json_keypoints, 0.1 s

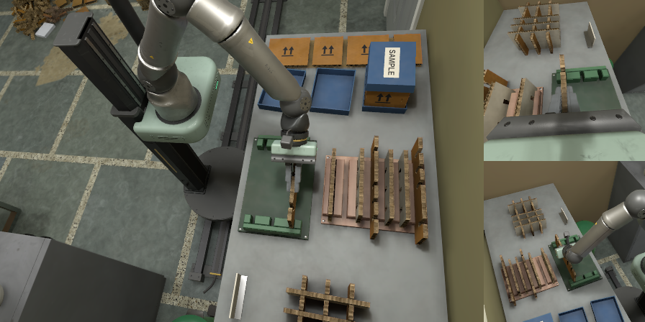R 461 -279 964, 0 -73 -69, -100 0 1, 9. Camera 557 -599 1797, -26 41 -88, 96 17 -21
{"arm": {"points": [460.8, -191.3, 1046.7, 475.2, -278.5, 964.2, 445.9, -278.6, 964.4]}}

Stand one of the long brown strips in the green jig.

{"arm": {"points": [460.8, -191.2, 1032.8, 474.5, -278.3, 950.2, 446.7, -278.4, 950.4]}}
